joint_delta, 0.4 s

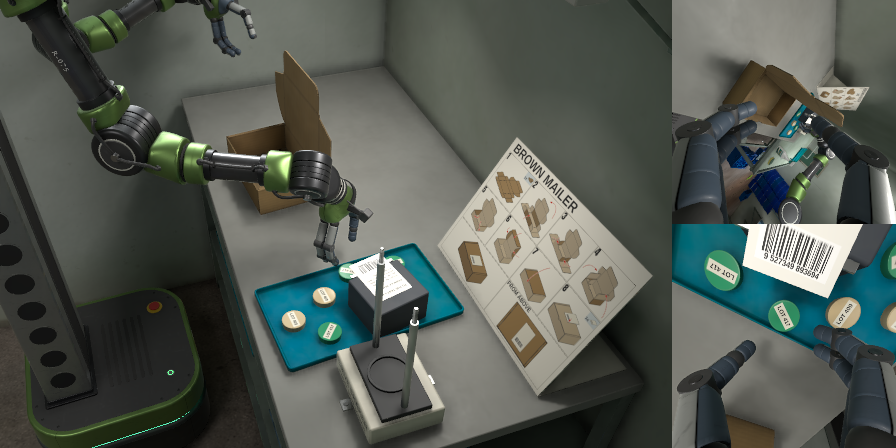R joints 31 13 77 36 -70 107, 555 -434 877, 6 -7 -100, -83 -56 -1, 64, tips 0 -41 145, 12 40 147, -12 41 146. L joints 22 -3 108 83 -77 118, 525 174 1068, 32 -67 -67, 54 -46 71, 60, tips 0 39 145, 12 -38 146, -12 -38 147. Torso joints 751. Base. Camera 175 -1364 1814, 28 70 -66, 93 -37 0

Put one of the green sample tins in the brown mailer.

R499524458411622775501t500500500i500499500m500500500 L517502490524516548501t500500500i500499500m500499500 B500500500
